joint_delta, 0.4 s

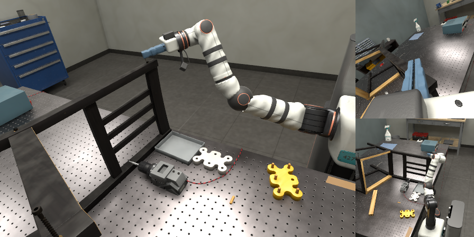R joints 121 58 57 6 -88 -20, 257 -711 359, 72 -67 -17, -69 -71 -13, 3. Torso joints 493. Camera 876 -182 627, -68 -47 -56, -51 86 -10

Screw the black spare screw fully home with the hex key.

R619567408730491365497 T497
